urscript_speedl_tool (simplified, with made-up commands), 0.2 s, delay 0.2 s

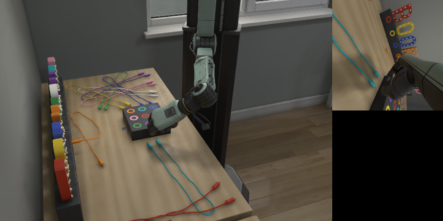R -36 772 1066, -27 82 51, -91 -5 -41, 9, tips 20 36 149, 21 76 150, 8 52 89, -14 48 79. Base. Camera 840, 0 53 85, 100 1 0

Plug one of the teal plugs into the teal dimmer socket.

speedl(in_tool([0.005, 0.003, 0.011, 0.00, 0.00, 0.00]), a=5)
rq_move(233)
set_thumb([0.000, 0.000, 0.000])
set_index([0.000, 0.000, 0.000])
set_middle([0.000, 0.000, 0.000])
set_ring([0.000, 0.000, 0.000])
set_base([0.000, 0.000, 0.00])
